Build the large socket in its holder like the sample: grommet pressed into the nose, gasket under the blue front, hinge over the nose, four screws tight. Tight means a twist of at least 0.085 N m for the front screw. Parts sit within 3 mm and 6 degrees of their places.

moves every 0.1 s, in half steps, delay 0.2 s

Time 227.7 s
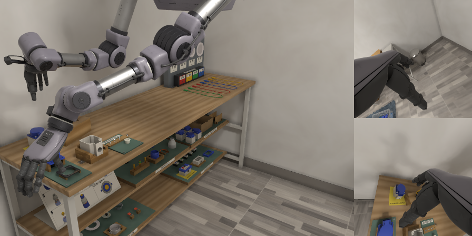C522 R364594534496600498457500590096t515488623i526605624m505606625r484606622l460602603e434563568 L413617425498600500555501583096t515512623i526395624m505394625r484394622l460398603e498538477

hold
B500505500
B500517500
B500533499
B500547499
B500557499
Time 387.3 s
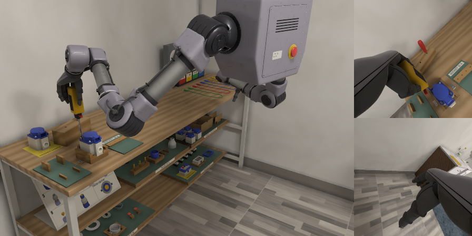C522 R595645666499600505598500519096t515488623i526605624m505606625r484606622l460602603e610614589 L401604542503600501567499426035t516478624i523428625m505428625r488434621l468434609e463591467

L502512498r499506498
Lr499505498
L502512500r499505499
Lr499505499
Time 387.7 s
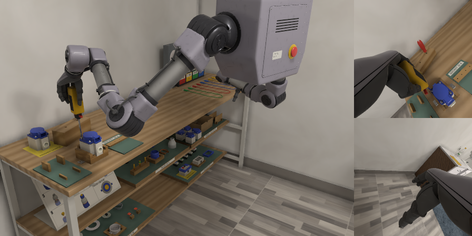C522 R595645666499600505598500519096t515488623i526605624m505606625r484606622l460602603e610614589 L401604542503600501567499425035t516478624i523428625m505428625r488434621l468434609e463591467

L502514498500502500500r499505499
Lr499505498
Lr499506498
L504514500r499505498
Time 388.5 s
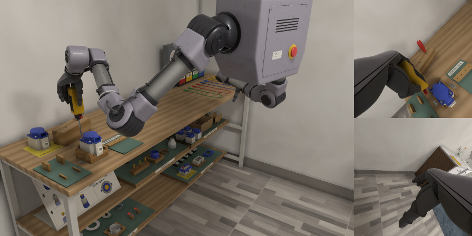C522 R595645666499600505598500519096t515488623i526605624m505606625r484606622l460602603e610614589 L402605542504600501566498425035t514478624i523428625m505427625r488434621l468434609e463591467

Lr499506498
Lt508448473r499506498
L502512498500502500500r499505498
Lr499505499
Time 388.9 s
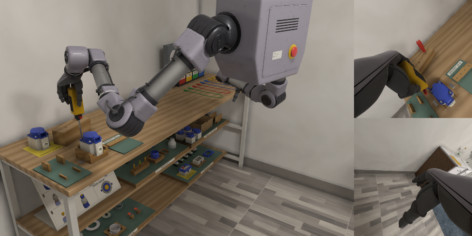C522 R595645666499600505598500519096t515488623i526605624m505606625r484606622l460602603e610614589 L401605542504600501565498424035t515478624i523428625m505427625r488434621l468434609e463591467

Lr499505499
Lr499505499
Lr499505499
L502500500500500500500t502449473i497533487r499504499
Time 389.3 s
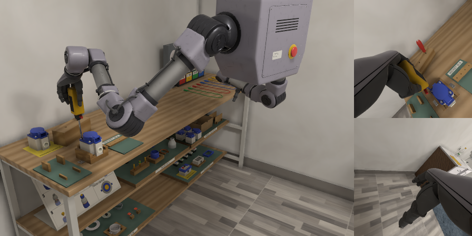C522 R595645666499600505598500519096t515488623i526605624m505606625r484606622l460602603e610614589 L401605542504600501565498424035t519477624i523427625m505428625r488436621l468434609e463591466

Li497534487r499501500
Lt497449474m500515495r498497501
Lt496449474r498497501
L500500500r498498500
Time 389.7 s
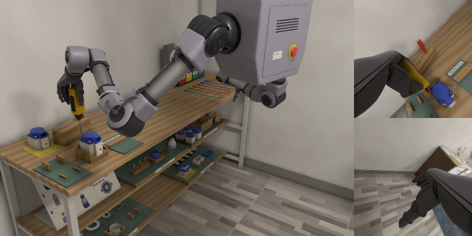C522 R595645666499600505598500519096t515488623i526605624m505606625r484606622l460602603e610614589 L401605542504600501567498426035t523477624i523426625m505429625r488437621l468434609e463592467

L500500500500502500500t496449474r499502499
L500498500500490500500t496449474r499505499
L500498500500478500500t495449474r499504499
L498498500500470500500
L498498498500468500500
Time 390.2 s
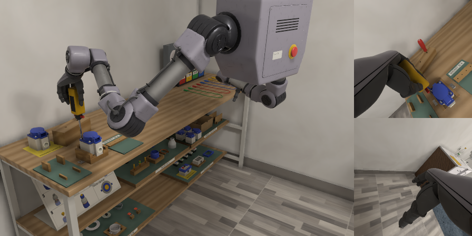C522 R595645666499600505598500519096t515488623i526605624m505606625r484606622l460602603e610614589 L402605542503600501572498430035t519477624i523426625m505428625r488435621l468434609e464594469

L498498498500466500500t501449474i497533488m500517494r499506498
L498498500500470500500
L498498500500480500500t507450475i498531488m500519493r499508498
L498496500500490500500t510450475r499509497
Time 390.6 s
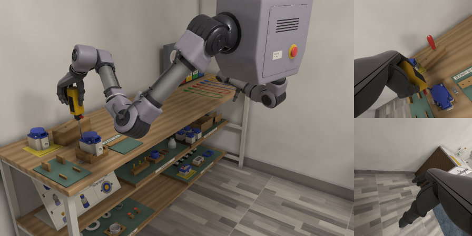C522 R595645666499600505598500519096t515488623i526605624m505606625r484606622l460602603e610614589 L401605542503600502587498450035t510477624i523428625m505426626r487431622l468434609e468598476

L496494498500494500500t512450475r499509497
L496492498r499509497
L496490500t513449474r499508498
L496490500498500500500r499508498
